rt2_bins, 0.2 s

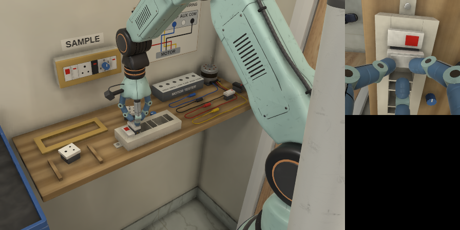R 491 -109 929, -1 0 -100, 77 -64 0, 19, tips 0 -18 147, 15 9 146, -15 9 146. Base. Camera -56 456 1470, 49 -67 -56, -79 -61 5

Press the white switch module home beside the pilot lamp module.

0 129 127 124 128 128 115 219 128 128 128 128 128 128 128 128 128 128 128 128
